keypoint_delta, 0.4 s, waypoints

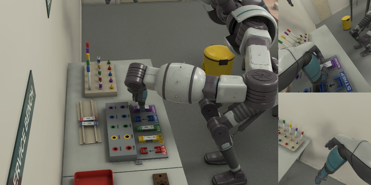R -81 731 1902, 0 100 0, -99 0 -11, 119, tips 21 -14 152, 30 130 154, 6 130 155. L 19 994 1334, 9 100 -4, 20 -5 -98, 6, tips 24 -37 134, 27 -73 135, 9 -55 79. Camera 1014, 1 57 82, 100 -1 0

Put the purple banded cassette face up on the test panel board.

R500500500t500500500 L501506499498500506501499495t501496498i500503499m500499500
